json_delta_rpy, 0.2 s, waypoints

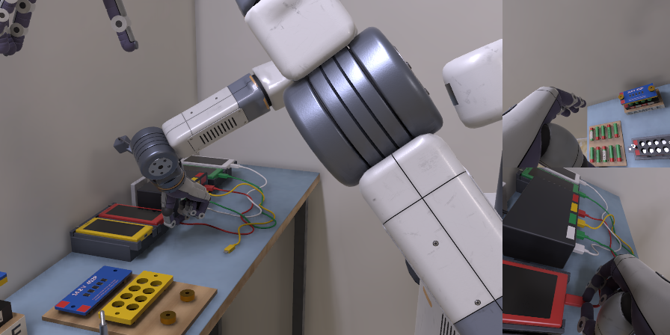R 471 -549 832, 15 -12 -98, -63 -77 0, 0, tips 15 38 106, 19 52 108, 7 45 63, -10 43 56, -22 42 51. L 526 -49 1261, 0 0 -100, -100 0 0, 96, tips 15 12 123, 21 -106 124, 4 -106 125, -13 -107 122, -28 -104 102. Base. Camera 364 593 1337, -3 -95 -32, -100 4 0

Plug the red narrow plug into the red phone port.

{"right": {"position": {"x": 12.0, "y": -2.5, "z": 0.0}, "rotation": {"roll": -0.1, "pitch": -0.4, "yaw": -0.5}, "thumb": {"thumb_x": 3.8, "thumb_y": 9.0, "thumb_z": -5.1}, "index": {"index_x": 1.8, "index_y": -10.6, "index_z": -6.3}, "middle": {"middle_x": 0.0, "middle_y": 0.0, "middle_z": 0.6}, "ring": {"ring_x": -0.2, "ring_y": 0.2, "ring_z": -0.1}, "little": {"little_x": 0.7, "little_y": 0.1, "little_z": 0.8}}, "left": {"position": {"x": -1.2, "y": -0.2, "z": 0.6}}, "base": {"forward": 0.1, "left": 0.0, "turn_left": 0.0}}
